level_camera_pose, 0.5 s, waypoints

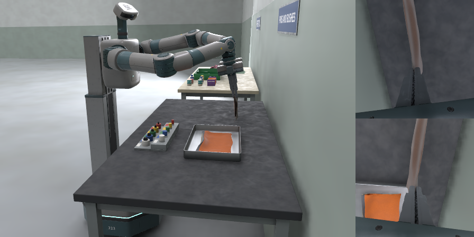R 294 342 1614, 20 98 -3, 96 -20 -17, 2. L 330 341 1810, 20 98 -3, -96 20 17, 2. Base. Camera 534, 0 28 96, 100 1 0
R574585653520598497596480483002 L583585703520598497404520517002 B500500500

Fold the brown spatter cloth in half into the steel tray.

R574585654520598497596479483001 L583585703520598497404520517001
